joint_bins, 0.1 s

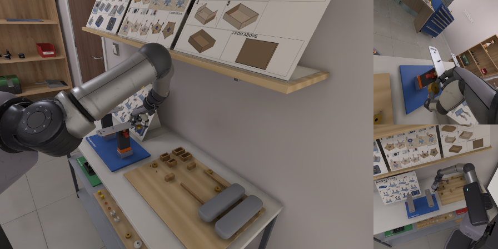R joints 130 40 16 89 -2 -46 -100, 498 -197 187, 1 0 -100, 15 99 0, 11, tips 14 22 91, 15 54 92, 6 38 53, -8 35 47. Torso joints 820. Base. Camera -292 -486 655, 88 9 -47, 13 -99 5

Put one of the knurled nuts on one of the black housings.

122 118 138 121 125 115 119 0 128 128 128 128 128 128 128 128 128 128 128 128 128 128 128 128
